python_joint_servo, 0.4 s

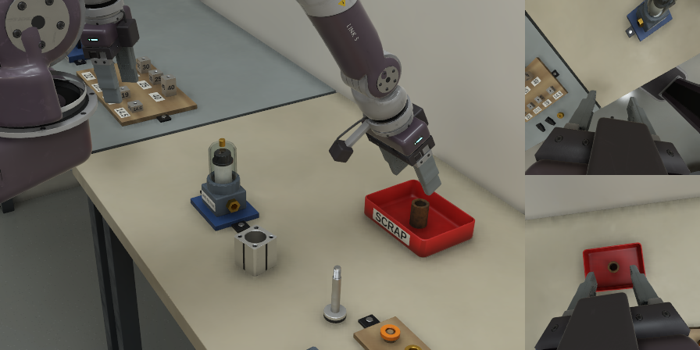R joints 16 55 47 44 1 6 0, 606 -347 955, 45 -13 -88, -28 -96 0, 62. L joints -11 34 28 105 2 6 -57, 429 115 1033, 13 -3 -99, -91 -40 -11, 58. Torso joints 909. Base. Camera -362 -850 1587, 66 55 -51, 64 -77 0
right.servo_j([0.282, 0.962, 0.815, 0.762, 0.010, 0.109, -0.008])
right.gripper.move(0.062)
left.servo_j([-0.196, 0.588, 0.487, 1.824, 0.031, 0.101, -0.991])
left.gripper.move(0.058)
torso.move(0.909)
base.move(0.000, 0.000, 0.000)

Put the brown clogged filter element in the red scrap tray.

right.servo_j([0.281, 0.595, 0.974, 1.038, -0.041, 0.068, 0.041])
right.gripper.move(0.071)
left.servo_j([-0.196, 0.590, 0.486, 1.822, 0.031, 0.102, -0.991])
